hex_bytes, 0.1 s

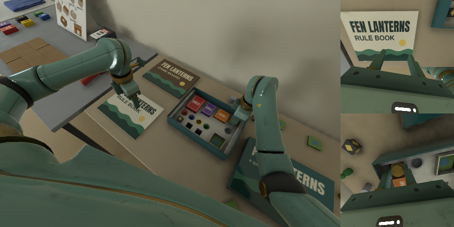R 292 528 293, 0 100 0, -61 -1 -79, 33. L -155 434 336, 0 100 0, 62 0 -78, 60. Base. Camera 564, 0 85 53, 100 0 0

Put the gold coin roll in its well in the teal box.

7FC7FB80C800800800915800800800800800800748800800800
